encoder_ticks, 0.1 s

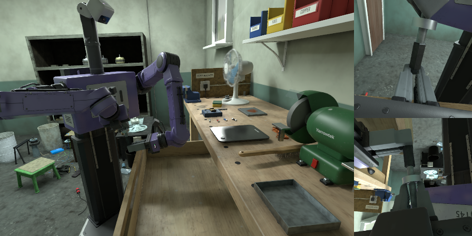R joints 106 58 77 127 -16 -75 113, 302 -53 256, -46 60 -65, -66 -72 -20, 17. L joints 119 -8 18 97 83 -99 53, 319 -42 157, -71 -68 -18, -68 73 -4, 10. Torso joints 681. Camera 933 -440 501, -63 72 -30, 76 65 -4
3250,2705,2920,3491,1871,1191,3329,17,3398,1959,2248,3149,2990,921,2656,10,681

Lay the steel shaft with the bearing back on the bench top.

3242,2697,2909,3493,1838,1209,3326,17,3402,1967,2260,3153,2996,908,2664,0,682
